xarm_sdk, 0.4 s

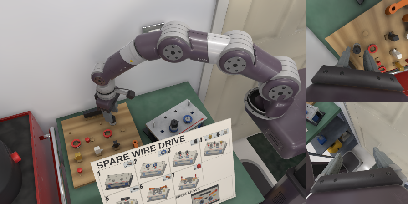R 271 -234 188, 32 59 -74, 82 -56 -9, 94. L 326 643 75, 0 -1 -100, -77 64 0, 41. Base. Camera -293 706 884, 59 -23 -77, -36 -93 0
right.set_servo_cartesian([271.1, -233.6, 188.4, -173.1, -41.6, 51.1])
right.set_gripper_position(850)
left.set_servo_cartesian([326.2, 642.9, 74.6, -180.0, -0.4, -129.5])
left.set_gripper_position(367)
base.move(0.0, 0.0, 0.0)

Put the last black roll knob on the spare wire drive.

right.set_servo_cartesian([271.1, -233.8, 188.3, -173.1, -41.6, 51.1])
left.set_servo_cartesian([326.7, 644.4, 52.1, -180.0, -0.4, -129.4])
base.move(-0.1, 0.0, 0.0)
